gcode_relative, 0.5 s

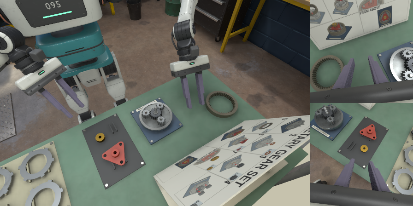R 448 -56 118, 43 27 -86, 54 -84 0, 40. L 580 358 76, 60 -5 -80, -11 -99 -2, 40. Camera 863 72 591, -55 23 -81, 41 91 -2

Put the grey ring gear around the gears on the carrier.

T2 G91 G1 X22.1 Y47.0 Z-10.5 A-0.7 B-1.6 C19.9 S40.3
